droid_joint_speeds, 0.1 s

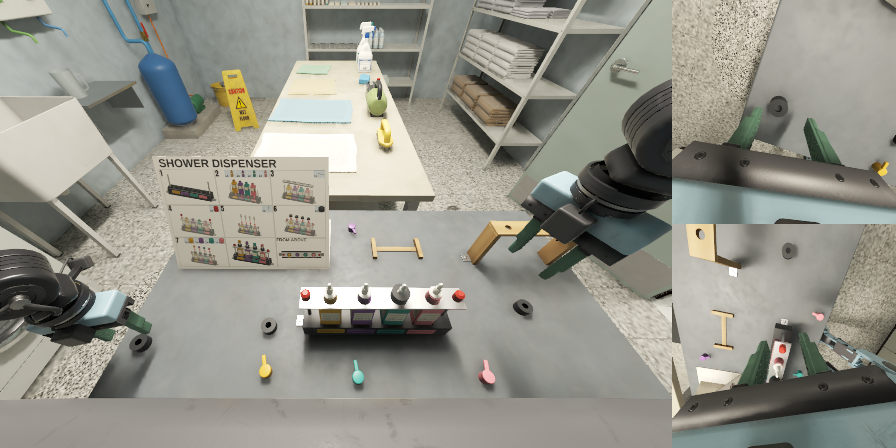R joints 135 70 -96 128 104 -96 124, 376 -308 1039, 1 0 -100, -91 -42 0, 42. L joints 103 92 -99 129 -103 73 -131, 324 423 854, 1 -1 -100, 19 -98 1, 59. Torso joints 426. Base. Head 0 48. Camera 182 0 1333, 67 0 -74, 0 -100 0

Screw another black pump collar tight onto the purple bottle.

[0.00, 0.32, 0.08, -0.21, 0.01, -0.19, -0.50, 0.62, -0.10, 0.00, -0.07, -0.05, -0.10, -0.14, -0.02, 0.46, 0.000, 0.000, 0.000, 0.00, 0.00, 0.00]
